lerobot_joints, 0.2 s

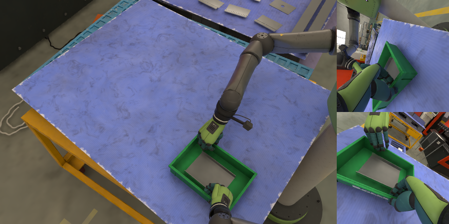R joints 79 7 -84 76 -111 64 -152, 566 129 978, -15 -5 -99, 70 69 -15, 0, tips 15 42 124, 20 54 125, 4 58 124, -13 61 121, -28 61 109. L joints 73 59 -77 71 128 -81 -130, 571 340 978, 39 -28 -88, 58 82 0, 0, tips 15 -38 124, 17 -51 124, 4 -51 125, -13 -52 122, -28 -50 109. Camera 688 665 1995, 6 -56 -83, -100 -9 -1
{"right_j1.pos": 79.5, "right_j2.pos": 6.6, "right_j3.pos": -84.3, "right_j4.pos": 76.1, "right_j5.pos": -110.6, "right_j6.pos": 64.4, "right_j7.pos": -152.1, "right_grip.pos": 0, "right_thumb_x.pos": 14.8, "right_thumb_y.pos": 41.9, "right_thumb_z.pos": 123.8, "right_index_x.pos": 20.1, "right_index_y.pos": 54.2, "right_index_z.pos": 125.5, "right_middle_x.pos": 3.6, "right_middle_y.pos": 58.0, "right_middle_z.pos": 124.2, "right_ring_x.pos": -13.0, "right_ring_y.pos": 61.0, "right_ring_z.pos": 121.0, "right_little_x.pos": -28.1, "right_little_y.pos": 61.1, "right_little_z.pos": 108.8, "left_j1.pos": 72.9, "left_j2.pos": 59.2, "left_j3.pos": -77.4, "left_j4.pos": 70.9, "left_j5.pos": 128.3, "left_j6.pos": -80.6, "left_j7.pos": -130.0, "left_grip.pos": 0, "left_thumb_x.pos": 14.7, "left_thumb_y.pos": -38.0, "left_thumb_z.pos": 124.1, "left_index_x.pos": 17.0, "left_index_y.pos": -50.9, "left_index_z.pos": 123.8, "left_middle_x.pos": 4.1, "left_middle_y.pos": -51.4, "left_middle_z.pos": 125.0, "left_ring_x.pos": -13.3, "left_ring_y.pos": -51.7, "left_ring_z.pos": 121.9, "left_little_x.pos": -27.9, "left_little_y.pos": -49.8, "left_little_z.pos": 108.8}

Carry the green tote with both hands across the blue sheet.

{"right_j1.pos": 79.6, "right_j2.pos": 6.6, "right_j3.pos": -84.3, "right_j4.pos": 76.1, "right_j5.pos": -110.5, "right_j6.pos": 64.4, "right_j7.pos": -152.1, "right_grip.pos": 0, "right_thumb_x.pos": 22.3, "right_thumb_y.pos": 73.5, "right_thumb_z.pos": 106.6, "right_index_x.pos": 19.7, "right_index_y.pos": 34.0, "right_index_z.pos": 115.7, "right_middle_x.pos": 4.0, "right_middle_y.pos": 52.0, "right_middle_z.pos": 121.4, "right_ring_x.pos": -12.8, "right_ring_y.pos": 59.1, "right_ring_z.pos": 120.2, "right_little_x.pos": -28.4, "right_little_y.pos": 60.4, "right_little_z.pos": 109.2, "left_j1.pos": 73.0, "left_j2.pos": 59.2, "left_j3.pos": -77.1, "left_j4.pos": 71.0, "left_j5.pos": 128.2, "left_j6.pos": -80.8, "left_j7.pos": -129.8, "left_grip.pos": 0, "left_thumb_x.pos": 18.0, "left_thumb_y.pos": -72.3, "left_thumb_z.pos": 106.4, "left_index_x.pos": 19.2, "left_index_y.pos": -37.0, "left_index_z.pos": 117.3, "left_middle_x.pos": 4.8, "left_middle_y.pos": -41.3, "left_middle_z.pos": 119.8, "left_ring_x.pos": -12.3, "left_ring_y.pos": -46.8, "left_ring_z.pos": 119.7, "left_little_x.pos": -27.7, "left_little_y.pos": -49.7, "left_little_z.pos": 108.7}
